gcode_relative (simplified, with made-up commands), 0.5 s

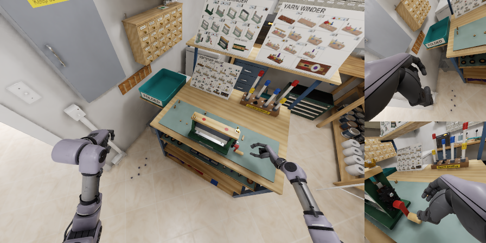R 528 -451 108, 33 69 -65, 92 -39 5, 34, tips 15 22 124, 23 71 125, 5 71 126, -11 40 66, -27 38 59. L 488 357 290, 4 3 -100, -99 -14 -4, 17, tips 16 -24 108, 23 -69 110, 5 -44 74, -11 -40 66, -27 -38 60. Base. Head 0 55. Camera 232 0 852, 57 0 -82, 0 -100 0

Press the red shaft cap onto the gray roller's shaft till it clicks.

T1 G91 G1 X-6.5 Y-42.4 Z-8.2 A-17.3 B5.7 C6.5 S34.6
T2 G91 G1 X0.0 Y0.0 Z0.0 A0.0 B0.0 C0.0 S17.6
